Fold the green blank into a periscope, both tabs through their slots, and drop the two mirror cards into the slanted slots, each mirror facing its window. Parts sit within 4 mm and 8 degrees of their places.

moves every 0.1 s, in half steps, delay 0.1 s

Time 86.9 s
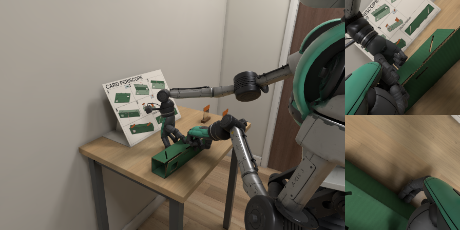C522 R504626460563559450453580536061t513506624i524582625m506581624r490540567l481535561e569564470 L520622448475596516560528425000t522454581i517453624m506457574r490460566l480468566e549597338

R500500500
hold
hold
R500504500
hold
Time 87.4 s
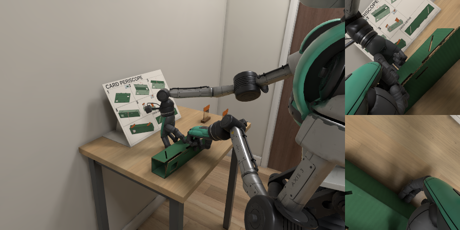C522 R504626460563559450453581536060t513506624i524582625m506582625r490540567l481535561e569564470 L520622448475596516560528425000t522454581i517453624m506457574r490460566l480468566e549597338

hold
R502506501
R503508499
R503508499
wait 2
R499510502497500497500 L497500501
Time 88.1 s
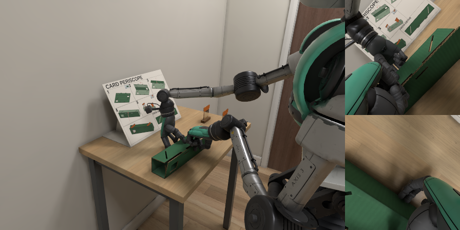C522 R504626460563559450453580536061t513506624i524582625m506582624r490540567l481535561e569564470 L520622448475596516560528425000t522454581i517452624m506457574r490460566l480468566e549597338

R499514502496500494500 L495500502
R499516502496500494500 L494500504
R500516500496500494500 L494500504
R503516499m500504501
Rt501508500 L497500503
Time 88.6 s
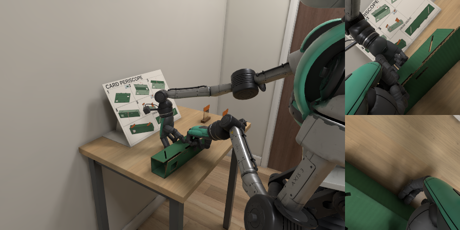C522 R503627461565556449455583534060t513504624i524582625m506577624r490540567l481535561e564560467 L519622448475596516560528425000t522454581i517453624m506457574r490460566l480468566e549596338

Rt501509500m500505501
R505514498
hold
hold
R505514498498500499500 L494500504
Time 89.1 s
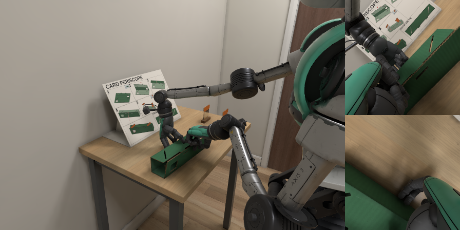C522 R503627461565556449455583534059t513504624i524582625m506576624r490540567l481535561e564560466 L519622448475596516560528425000t522454581i517453624m506457574r490460566l480468566e549596338

R505514498500500500500 L492500508
R505514498500500500500 L491500507
R505514498500500500500 L493500506
L494500504
R505512498
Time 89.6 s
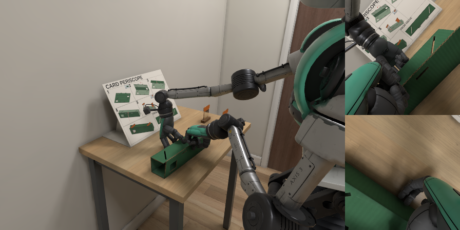C522 R503627461564558450454581535059t513504624i524582625m506575624r490540567l481535561e566561467 L518622449475596516560528425000t522454581i517453624m506457574r490460566l480468566e548596339

hold
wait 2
R505510498 L499502502
hold
R505510498 L497500503
L496500505
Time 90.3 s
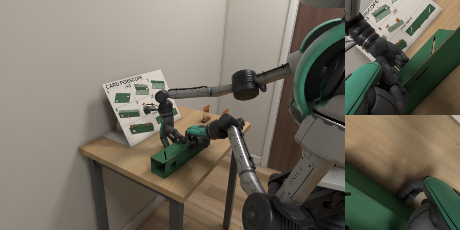C522 R503627461564558450454581535059t513505624i524582625m506576624r490540567l481535561e566562468 L518622449475596516560528425000t522454581i517453624m506457574r490460566l480468566e548596339

R505508498 L494502504
hold
L497502503
hold
L497502503
hold
L499502502
L501502498
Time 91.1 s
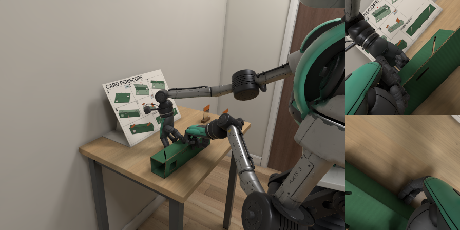C522 R503627461564558450454581535058t513506623i524582625m506577624r490540567l481535561e566562468 L518622450475595516560528425000t522455581i518454624m506457574r490460566l480468566e548596340

hold
L501500498
hold
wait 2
R505508498 L499500502
hold
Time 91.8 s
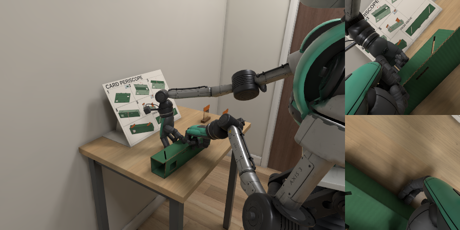C522 R503627461564558450454581535058t513506624i524582625m506577624r490540567l481535561e566562468 L518622449475596516560528425000t522454581i517453624m506457574r490460566l480468566e548596339

R505508498
R505506498
hold
hold
L497500503
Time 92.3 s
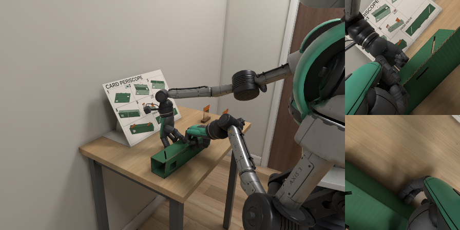C522 R503626461564558450454581535059t513506624i524582625m506579624r490540567l481535561e567562468 L518622449475596516560528425000t522454581i517453624m506457574r490460566l480468566e548596339

L496500505
hold
hold
hold
R505508498500500500500 L493502506
L490502509
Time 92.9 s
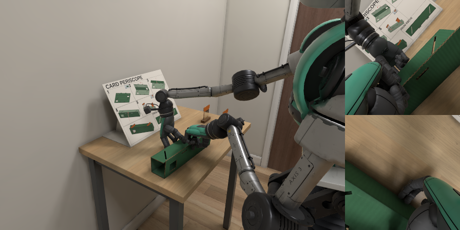C522 R503626461564558450454582535059t513506624i524582625m506579624r490540567l481535561e567562468 L518622450475596516560528425000t522454581i517453624m506457574r490460566l480468566e548596339

R505508498500500500500 L489502510
R505508498500500500500 L490502509
hold
L494502504
hold
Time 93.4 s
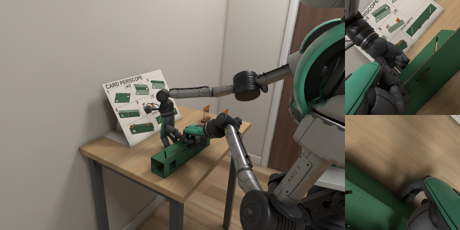C522 R503626461564559451453581536059t514507623i524582625m506580624r490540567l481535561e568563469 L516622451475596516560528425000t522455580i518456623m506457574r490460566l480468566e547596341

hold
R500500500t502506501i500499500m500500501r500500499l498504499 L503500497
R496492505t502511501i500496500m500498501r500500498l499504498 L511498490
R491484507m500497500r500500497 L518496484
R490480509m500496500r500500497l501501498 L521496483
R494486504t500507500i500496500m500496500r500500497l500501498 L514498488
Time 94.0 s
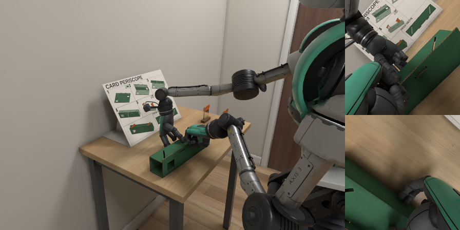C522 R502624462564559450453581535049t515514625i524578625m506578625r490540564l479538559e567562469 L519621449475596516560528425000t522454581i517451625m506457574r490460566l480468566e548596339

Rt499496500i500503500m500503500r500500502l500501501
Ri500504500r500500502l500500501 L500500500
R499500502m500505500l500500502
Rt500498500r500500501
hold
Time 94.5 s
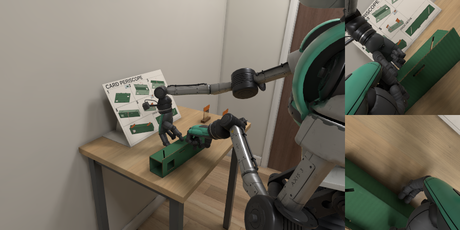C522 R502623462564559450453581535053t515512625i524581625m506581625r490540565l479539559e566561469 L520621448475596516560528425000t522454581i517451625m506457574r490460566l480468566e549597338

R502492501t500504500i500497500m500497500 L500496496
R505452513t500510500i500491500m500492500 L498484475
R514412534501500503500t500512500i500488500m500488500e527482553 L493472451501502498500
R532414568510500513500t500511500i500488500m500488500e558486582 L487470440501506498500
R550442596517498521500t500510500i500490500m500489500e587498592 L479474437501508498500
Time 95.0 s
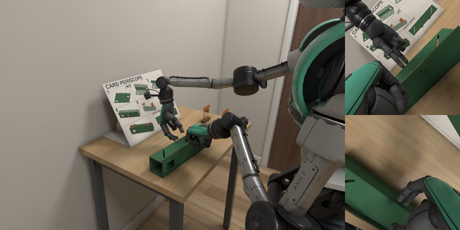C522 R503611467563561451451579536035t515522625i524571625m506572625r490540566l479539560e569559474 L519617441476596517559528425000t522454581i517451625m506457574r490460566l480468566e548596333

R561460611521498527500t501510498i499495499m500496499r500500499l500500499 L472480438503510497500e466476427
R561464616521498527500t500501500i500499500m500499500r500500501l501500500 L465486439504512495500
R559466615521498527500t500501500i500499500m500499500l501500500 L460488441502514494500
R560472613521498527500t501514496i499492499m500492498r500500499l500500499 L460492441502516494500
R562476614522496529500t500501500i500499500m500499500r499500500l499500500 L458492441504516495500
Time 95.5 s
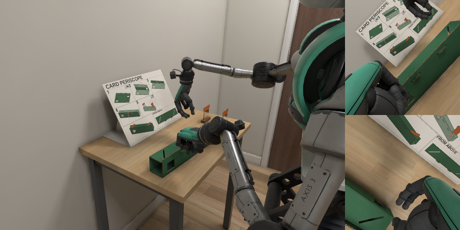C522 R517602497546582466434557549020t515529624i524565625m506565625r490540566l479539559e594558495 L510613426481596522552528419000t522454581i517451625m506457574r490460566l480468566e541589314

R562480614522496529500t501508498i500496499m500496499r500500499l500500499 L458492441504516495500
R562484614522496529500t499493502i501503501m500502502r500500501l500500501 L460492441502516494500
R562488614522498529500m500501501 L460492441503516493500
R561494616522498529500 L458492441505516493500
R562500614522498529500 L458492441505516493500
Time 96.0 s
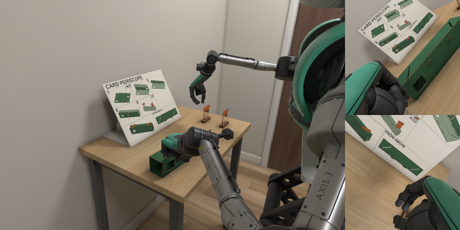C522 R532599528522596485421527555015t515532624i524563625m506563625r490540566l478539560e622552503 L500610410489595528541530414000t522454581i517451625m506457574r490460566l480468566e532573294

R562504614521496531500 L458492441502516494500
R556504607520496528500 L461492444502514494500
R535502570514498519500 L476494466
R513502525 L490498487
L498502499501502498500
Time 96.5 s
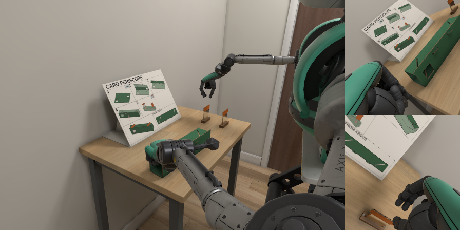C522 R544600553500600500417500555017t515531624i524563625m506563625r490540566l478539560e640543504 L491607398495595531533531411000t522454581i517451625m506457574r490460566l480468566e527552283

L500500500
L500500500500500500500
hold
L502500501
hold
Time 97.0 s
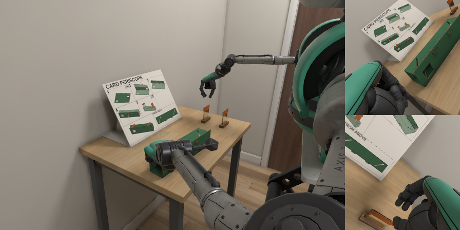C522 R544600553500600500417500555017t515531624i524563625m506563625r490540566l478539560e641543504 L491608398495595532533532411000t522454581i517451625m506457574r490460566l480468566e527552283

hold
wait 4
R503542499
R504582500
R504586500
R504558502
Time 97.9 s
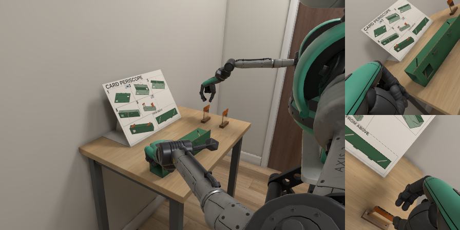C522 R544608553500600500417500555017t515531624i524563625m506563625r490540566l478539560e640546503 L491608398495595532533532411000t522454581i517451625m506457574r490460566l480468566e527552283

R502528501
R500508500
hold
hold
R500500500
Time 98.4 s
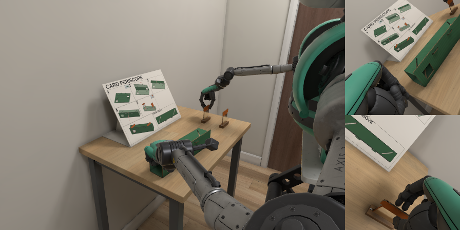C522 R544616553500600500417500555017t515531624i524563625m506563625r490540566l478539560e639549502 L491608398495595532533531411000t522454581i517451625m506457574r490460566l480468566e527552283

hold
Rt500505500i500495500m500495500
hold
Ri500494500m500495500
Rt500504500i500494500m500495500
Rt500504500i500494500m500495500
Rt500504500i500494500m500495500
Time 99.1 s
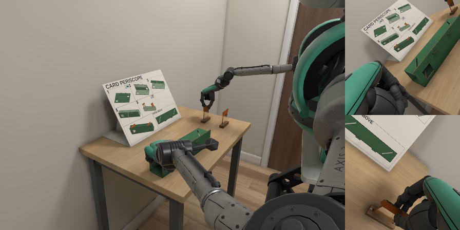C522 R544616553500600500417500555004t515537624i524556626m506556625r490540566l478539560e639549502 L491608398495595532533531411000t522454581i517451625m506457574r490460566l480468566e527552283

Rm500495500
Rt501506498i499497498m500498498r500500499l501500499
Rt502513495i498495497m500496497r500500497l501500497
Rt502518492i498493496m499494495
Rt502516494r500500497
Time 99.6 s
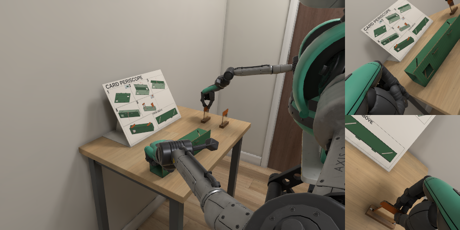C522 R544616553500600500417500555000t515539624i524553625m506554625r490540564l479539558e639549502 L491608398495595532533531411000t522454581i517451625m506457574r490460566l480468566e527552283

Ri498491496m499492496r500500497l501500497
hold
Rt502516494m500493497r500500497
Ri498492497r500500497l500500498
Rl501499501
Rl501499501
Ri497491497
